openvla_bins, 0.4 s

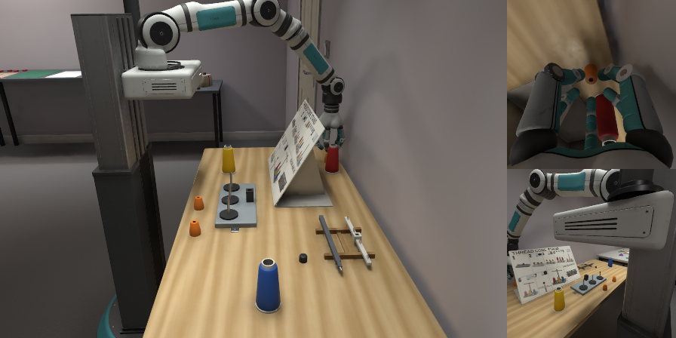R 315 -94 1553, 2 92 39, 24 37 -90, 43, tips 0 -30 146, 28 -9 147, 17 24 147, -17 24 147, -28 -9 147. Base. Camera 589, -2 -92 -39

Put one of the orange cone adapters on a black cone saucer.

129 152 138 128 128 128 70 128 128 128 128 128 128 128 128 128 128 128 128 128 128 128 128 128 128
